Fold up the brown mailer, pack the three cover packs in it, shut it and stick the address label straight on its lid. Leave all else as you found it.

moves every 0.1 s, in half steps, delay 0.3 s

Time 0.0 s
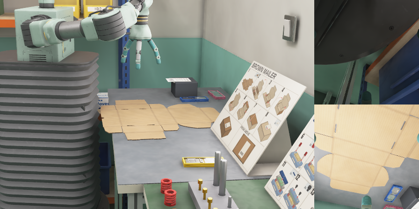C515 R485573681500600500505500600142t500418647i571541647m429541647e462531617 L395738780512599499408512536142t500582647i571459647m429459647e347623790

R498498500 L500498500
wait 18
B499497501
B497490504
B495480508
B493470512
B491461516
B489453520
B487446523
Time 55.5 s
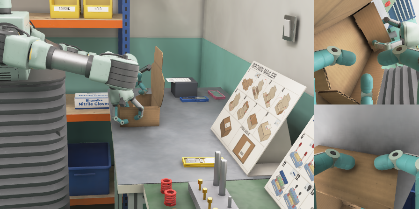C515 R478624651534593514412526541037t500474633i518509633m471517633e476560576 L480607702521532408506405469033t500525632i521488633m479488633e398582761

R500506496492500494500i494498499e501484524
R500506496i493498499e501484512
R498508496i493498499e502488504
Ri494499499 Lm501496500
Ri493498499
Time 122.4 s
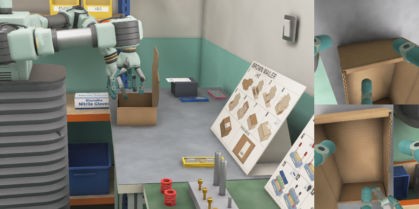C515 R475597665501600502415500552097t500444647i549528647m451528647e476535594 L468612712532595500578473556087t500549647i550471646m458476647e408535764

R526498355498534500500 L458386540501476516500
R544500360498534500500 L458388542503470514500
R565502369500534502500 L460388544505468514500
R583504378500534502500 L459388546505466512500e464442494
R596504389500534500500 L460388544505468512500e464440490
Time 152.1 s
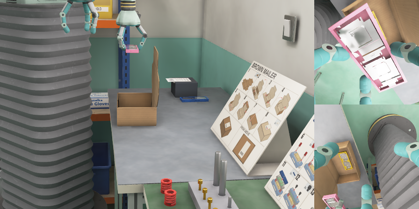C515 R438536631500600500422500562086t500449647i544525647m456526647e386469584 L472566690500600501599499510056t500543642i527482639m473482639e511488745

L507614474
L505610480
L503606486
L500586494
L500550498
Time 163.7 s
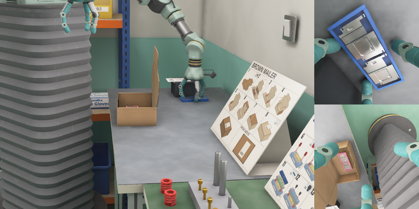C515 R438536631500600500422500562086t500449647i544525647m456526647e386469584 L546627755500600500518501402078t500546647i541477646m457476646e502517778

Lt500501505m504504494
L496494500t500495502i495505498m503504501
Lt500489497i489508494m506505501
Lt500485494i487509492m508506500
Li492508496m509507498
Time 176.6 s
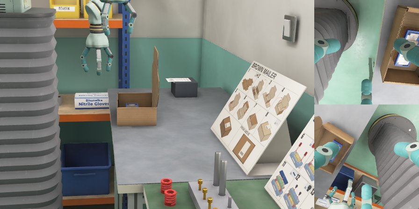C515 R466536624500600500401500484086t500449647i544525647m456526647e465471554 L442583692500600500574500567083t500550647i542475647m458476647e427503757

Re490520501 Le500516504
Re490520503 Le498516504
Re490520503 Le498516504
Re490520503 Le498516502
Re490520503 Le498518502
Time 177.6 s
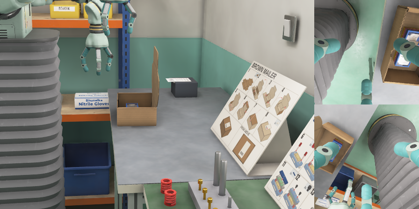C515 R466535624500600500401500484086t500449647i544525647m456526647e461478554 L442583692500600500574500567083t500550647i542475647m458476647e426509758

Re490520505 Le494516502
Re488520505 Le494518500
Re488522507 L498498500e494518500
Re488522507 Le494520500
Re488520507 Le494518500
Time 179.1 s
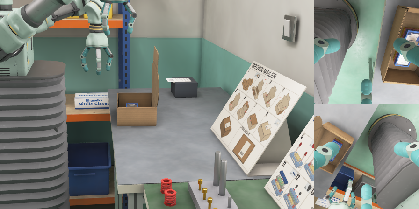C515 R466535624500600500401500484086t500449647i544525647m456526647e452491557 L442583692500600500574500567083t500550647i542475647m458476647e422520759

hold
hold
R504502530495486488500t500505500i496498500m504498500 L522504531493512486500t500495499i497502500m503502500
R511502563489472473500 L547506565484524469500
R513502591486462465500t500505500i496498500m504498500 L563508592478534459500t500499500i499501500m502501500
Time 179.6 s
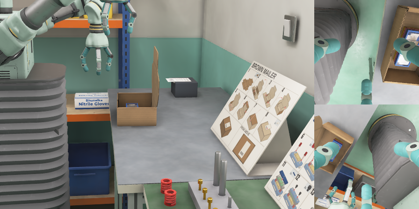C515 R466535624500600500401500484086t500449647i544525647m456526647e451492557 L442583692500600500574500567083t500550647i542475647m458476647e422520758

R513500599484460461500t500503500i496498500m504497500 L567510598476536455500t500494500i491505499m509505499
R515502595484460461500t500510499i487492498m513492498 L569510594476536455500t500499500i499500500m501500500
R517504589484460461500t500503499i496498499m504497499 L569510590478534455500t500493499i493504499m507504499
R517504585486460463500t500498500i502501500m498501500 L569508588478534455500t500502500i503499500m497498500
R517504585486460463500 L569510590478536455500t500502500
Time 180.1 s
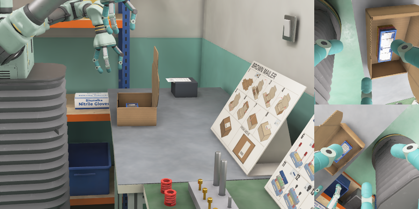C515 R470536642525596493412520458070t500457646i537521646m463521647e451485576 L456585709525595481586487549069t500543647i536479646m464479646e399531775

R515504585486460463500 L571510592478536453500
R517504587486458463500 L571510592478534453500
R519504585486460463500 L575510588478532455500
R526506583486460463500 L580508584478532457500
R536508578488464465500 L590506571482528461500
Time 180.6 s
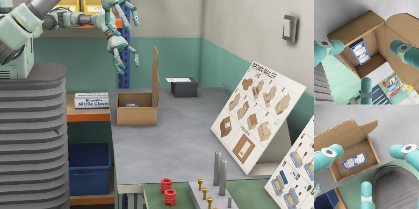C515 R475537662554584494438535430073t500455646i538522646m462522647e447481595 L473587728546577455589464529073t500545646i539478646m462478646e381543782

R546510571490466469500 L599504553486522469500
R559512557491474475500 L607502528491514479500
R570514544493480482500 L604498508
R579516528497488488500 L572496496
R583518514
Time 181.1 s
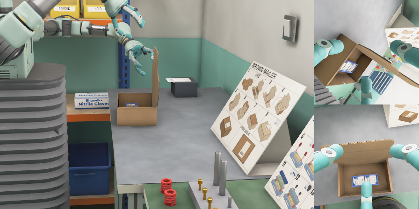C515 R485539680573568504469538413073t500455646i538522646m461522647e446483609 L494589743552556435582445518074t500545646i539478646m461477646e393551778

R586518507
R582516506 L496496498
R556510503
R526504499
hold
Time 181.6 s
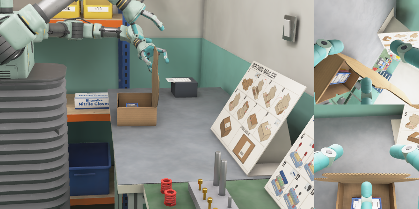C515 R503543685576564506475538411073t500455646i538522646m461522647e451490612 L504589743552555435581444518074t500545646i539478646m461477646e402552775

hold
hold
hold
hold
R500508498
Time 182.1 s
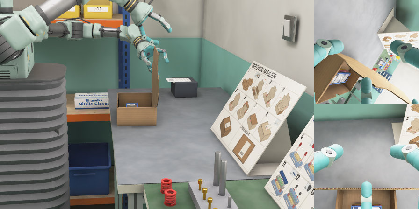C515 R508544685576564507475538411073t500455646i538522646m461522647e453494612 L504589743553555435581444518074t500545646i539478646m461477646e402552775

R502518498
R502524498
R500524498
R494520496
R486516495
R480514495
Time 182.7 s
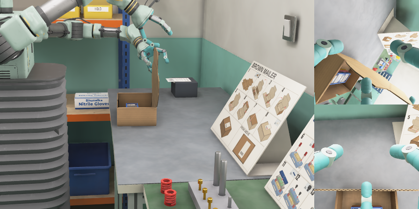C515 R509548685576564507475538411073t500455646i538522646m461522647e454496612 L504589743553555435581444518074t500545646i539478646m461477646e402552775

R474514495
R470514494m494504501
R468512494m490506501 L500498498
R468510494m488508502
R470510494m485509502
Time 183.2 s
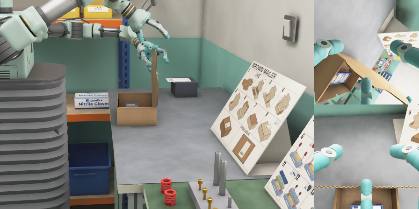C515 R505550685576564507475539411068t500455646i538522646m469518645e455496612 L504589743553555435581444518074t500545646i539478646m461477646e402552775

R480516495500500498500m483510502
R488522497500500496500m482512502
R486536495500500492500m479513502
R476548495499500488500m476514502
R470564494499500482500m471516503
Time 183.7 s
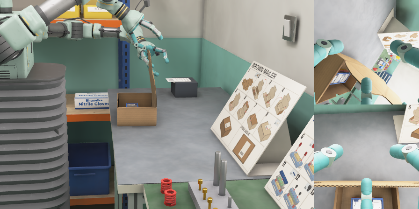C515 R499551685577564507476539411066t500455646i538522646m471517645e453494612 L504589743553555435581444518074t500545646i539478646m461477646e402552775

R470574494499502480500m465520504
R480578495501502478500m463521503
R486564495503500480500m477514498
R492546496501500486500m488507498
R496528496m495503499
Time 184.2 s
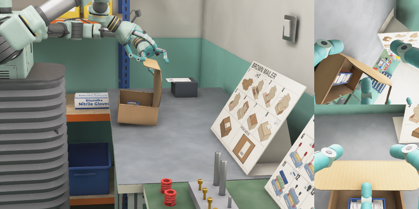C515 R494561684583555507480542411079t500455646i538522646m454526647e453496617 L504589743553555435581444518074t500545646i539478646m461477646e403552774

R500512498m501500500
Rm505498501
Rm507497501
Rm508496501
Rm507496500
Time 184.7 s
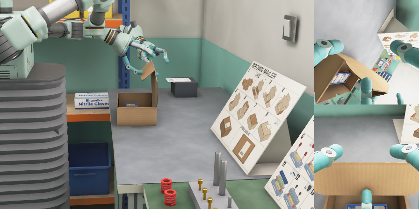C515 R493569684587549507483543411085t500455646i538522646m446531646e453500623 L504589743553555435581444518074t500545646i539478646m461477646e402552775

R498498496m506496500
R484470491500500504500m505497500
R465434484499500510500m503498500
R456416460507502518500m503499500
R458428428517502525500
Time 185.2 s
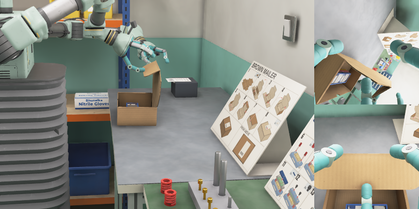C515 R493569684587549507483543411075t500455646i538522646m459523647e452499622 L504589743553555435581444518074t500545646i539478646m461477646e402552775

R479460403532506532500m501500500
R504492394548510537500
R522518395560512541500m499500500
R531530400564514541500
R533532402564514539500
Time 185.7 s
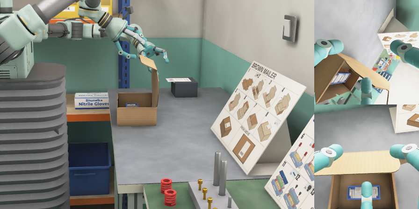C515 R486557669576564515471553421073t500455646i538522646m462522647e457493597 L504589743553555435581444518074t500545646i539478646m461477646e402552775

R533534404564514539500
R531534402564514539500
R533534402564514539500
R535538404564514539500
R539544406564514539500
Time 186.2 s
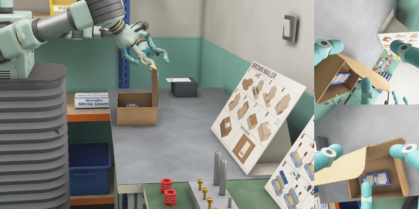C515 R493565648557571542443571458074t500455646i539522646m461522647e464520553 L504589743553555435581444518074t500545646i539478646m461477646e402552775

R549554414560512537500
R560568427554512533500
R570580456539508522500
R575588488521504511500
R558568507508502504500
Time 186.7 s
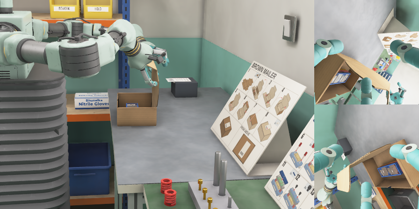C515 R503576629542559569421561497074t500455646i539522646m461522647e450547524 L504589743553555435581444518074t500545646i539478646m461477646e402552775

R530538508
hold
hold
hold
R498498500
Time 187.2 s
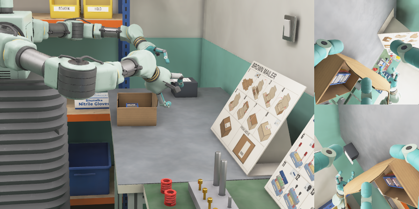C515 R514589628541555573417556504074t500455646i539522646m461522647e450557526 L504589743553555435581444518074t500545646i539478646m461477646e402552775

hold
hold
R498498502
hold
R498498502
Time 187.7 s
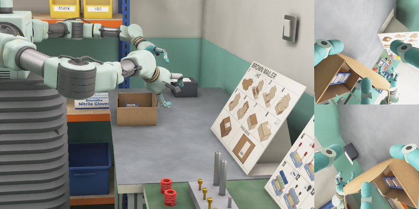C515 R514589628541555573417556504074t500455646i539522646m461522647e450557526 L504589743553555435581444518074t500545646i539478646m461477646e402552775

hold
hold
R495496514 L499496482
R493496528e517496519 L500496468
R490496534 L500496464e508498496
R491498526 L498496472e504496498
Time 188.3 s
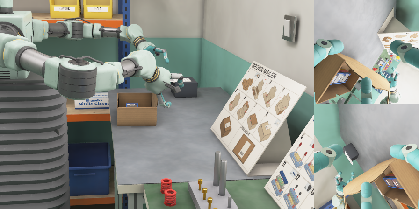C515 R514589628541555573417556504074t500455646i539522646m461522647e451557526 L504589743553555435581444518074t500545646i539478646m461477646e402552775

R489498517 L493496478e500496500
R487498513 L489498481
R483498511 L487498483m497499501
R479498509m495503501 L483498485m494497502
R474500507m492505501 L477502487m491496502
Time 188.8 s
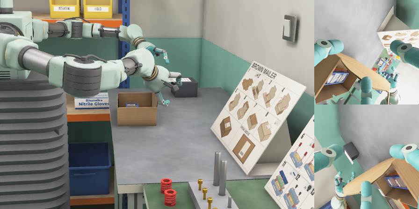C515 R512589634541555573417556505071t500455646i539522646m464520646e453556529 L504589737553555435581444518071t500545646i539478646m465479645e402551775

R470502506m490506501 L471502486m489495502
R462504506m488507502 L465504484m487494502
R455504510m486508502 L459504480m486493502
R453504516m485509502 L459504472m484492502
R457504526m484509502 L462502464m483492502
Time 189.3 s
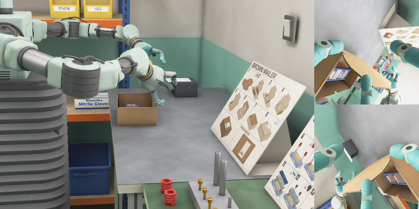C515 R508589635541554573417556505068t500455646i539522646m469518645e453557528 L499589736553555435581444518068t500545646i539478646m468481645e398551777

R464502532m487507501 L470500458500500500500m486494501
R470498536 L476496457m490496501
R474496541m495502500 L482496453m494498500
R476496543m498500500 L487496451m497500500
R482498543m499499500 L493498452m499501500
